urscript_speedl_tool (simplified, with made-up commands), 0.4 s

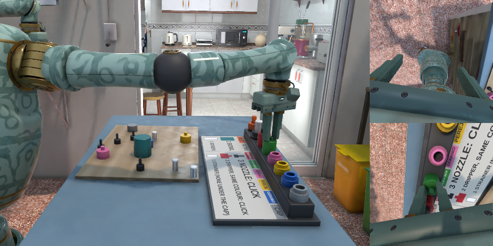R 238 283 816, 0 100 1, -90 0 -44, 21. L -571 153 1222, 0 100 0, 95 0 -32, 110. Base. Camera 384, 0 30 96, 100 -1 0

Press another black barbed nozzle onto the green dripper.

right: speedl(in_tool([-0.003, 0.002, -0.015, 0.00, 0.00, -0.02]), a=5)
right: rq_move(206)
left: speedl(in_tool([0.000, 0.000, 0.000, 0.00, 0.00, 0.00]), a=5)
left: rq_move(0)
set_base([0.000, 0.000, 0.000])
